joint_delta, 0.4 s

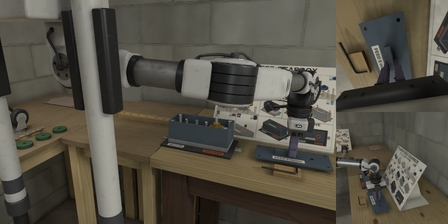R joints 93 88 -97 76 89 -82 71, 586 -501 30, 0 0 -100, 100 4 0, 14. Torso joints 640. Base. Camera -237 -459 399, 86 41 -31, 42 -91 -1

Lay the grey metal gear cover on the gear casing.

R519559544564544448541486 T501 B500500500
